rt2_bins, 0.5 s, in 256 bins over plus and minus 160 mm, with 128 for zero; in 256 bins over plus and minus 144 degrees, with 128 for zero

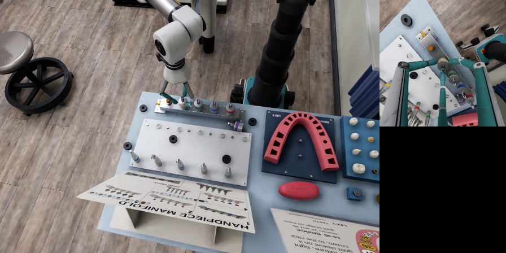R 423 -346 65, 0 0 -100, -44 90 0, 36, tips 0 -24 199, 21 12 199, -21 12 200. Base. Camera 905 -146 868, -42 -17 -89, -22 97 -8

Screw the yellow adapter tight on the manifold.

0 128 129 128 128 128 181 203 128 128 128 128 128 128 128 128 128 128 128 128
